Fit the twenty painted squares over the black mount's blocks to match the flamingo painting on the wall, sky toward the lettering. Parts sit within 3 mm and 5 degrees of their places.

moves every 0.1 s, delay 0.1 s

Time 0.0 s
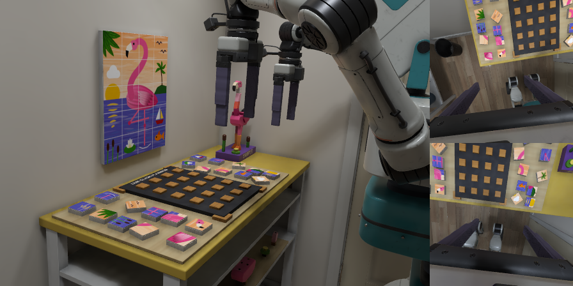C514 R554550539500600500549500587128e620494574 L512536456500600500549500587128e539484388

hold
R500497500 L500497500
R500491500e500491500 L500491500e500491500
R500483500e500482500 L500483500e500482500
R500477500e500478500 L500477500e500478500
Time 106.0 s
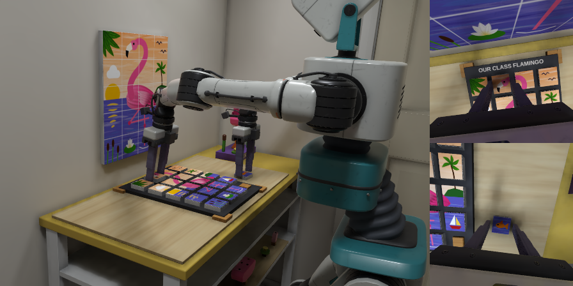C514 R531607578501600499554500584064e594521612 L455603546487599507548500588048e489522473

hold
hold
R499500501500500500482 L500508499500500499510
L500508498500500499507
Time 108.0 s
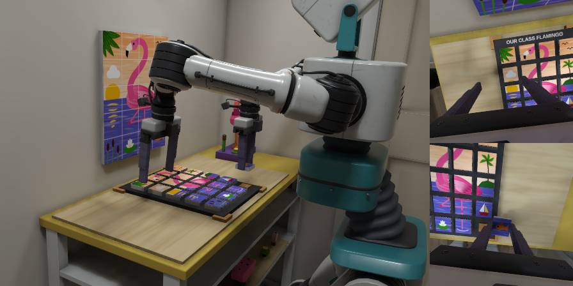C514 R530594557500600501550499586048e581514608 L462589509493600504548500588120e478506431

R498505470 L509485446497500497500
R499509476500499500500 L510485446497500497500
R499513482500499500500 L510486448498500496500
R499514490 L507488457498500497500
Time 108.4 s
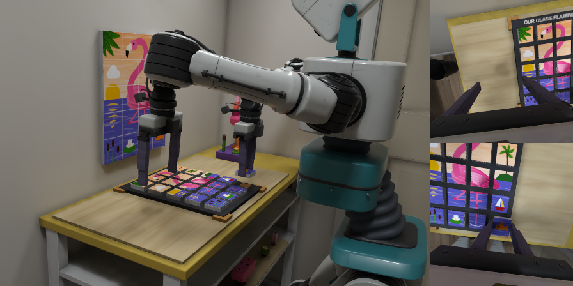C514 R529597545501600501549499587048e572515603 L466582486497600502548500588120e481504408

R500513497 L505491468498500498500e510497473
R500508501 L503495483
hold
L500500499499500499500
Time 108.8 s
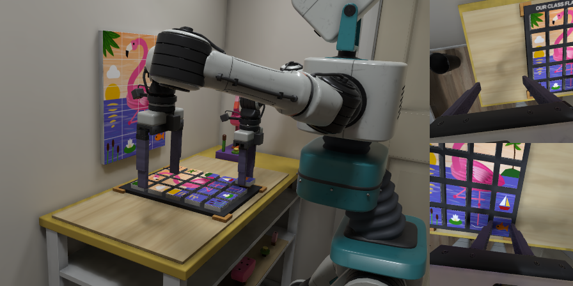C514 R529602543500600500548500588048e571517603 L468579474499600501548499588120e484503401

hold
R501500500500500500496
R501503500500500500508
R501507500499499500500
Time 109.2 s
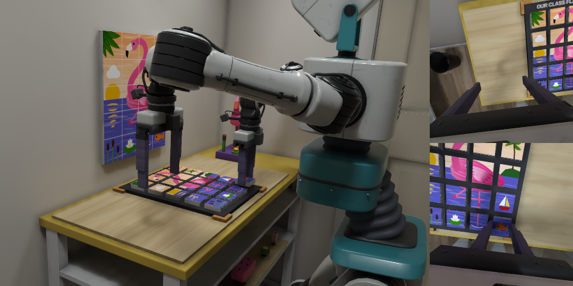C514 R529602544500600500548500588048e571517603 L468579474500600500548500588120e484503401

R500510500
R500510501500500500510
R500508501500500500507
R500501500
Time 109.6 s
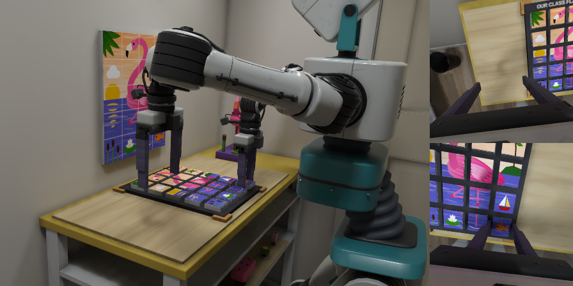C514 R529606544501600499548500588058e571520603 L468579474500600500548500588120e484503401

R500489500
R500480502
R500480512
R501483525500501500540
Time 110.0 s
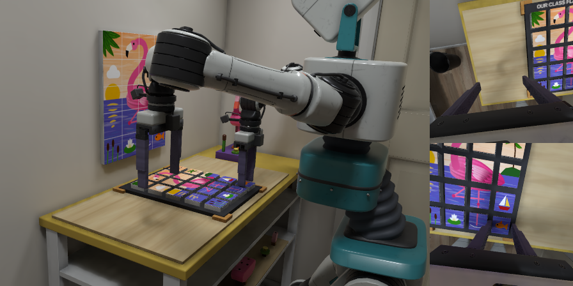C514 R529602544500600499547501588055e572517604 L468579474500600500548500588120e484503401

R501482538500500500540
R501478546501500500540
R501476549501500500540
R501476549501500499540e530491508
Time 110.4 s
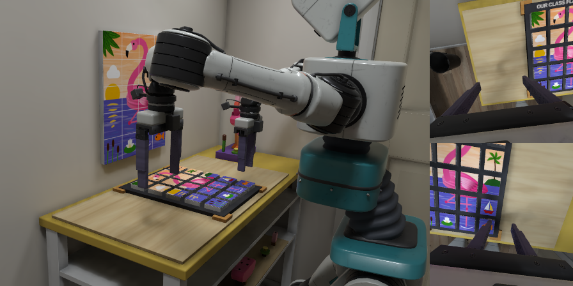C514 R529593559500600499548501588066e585514609 L468579474500600500548500588120e484503401

R501477549501500499533e528491506
R501478547e524492504
R502481539
R501486529
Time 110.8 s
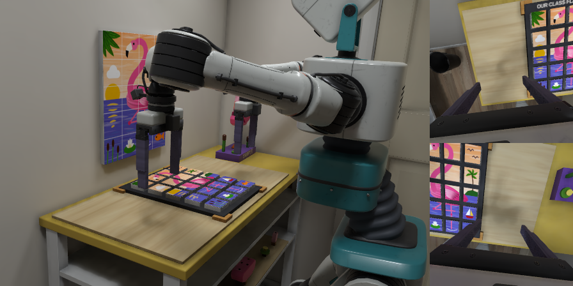C514 R530581583500600500548500588121e600510613 L468579474500600500548500588120e484503401

R500493515
R500498505
hold
hold
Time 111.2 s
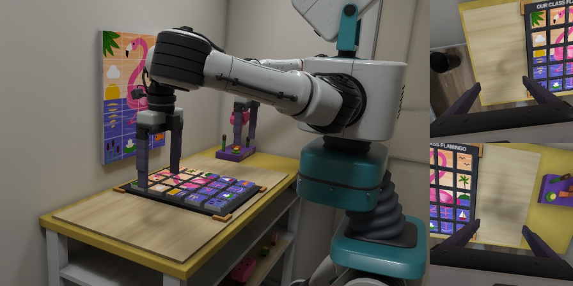C514 R530579589500600500548500588121e601510613 L468579474500600500548500588120e484503401

hold
hold
hold
hold
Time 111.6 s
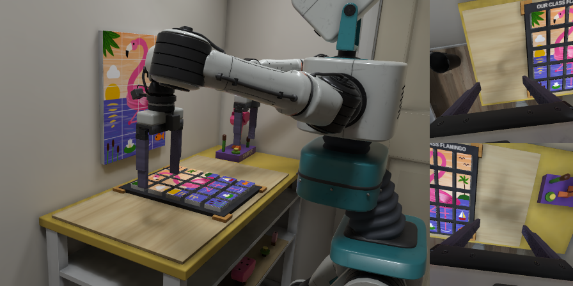C514 R530579589500600500548499588121e601510613 L468579474500600500548500588120e484503401

hold
hold
hold
hold
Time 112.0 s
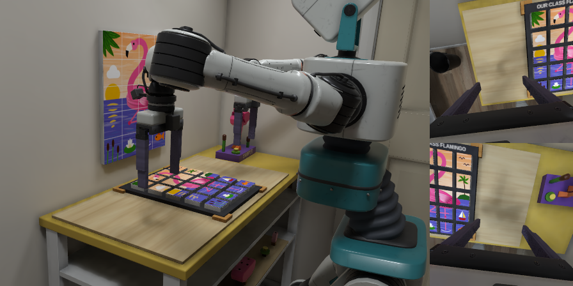C514 R530579589500600500548499588121e601510613 L468579474500600500548500588120e484503401

done
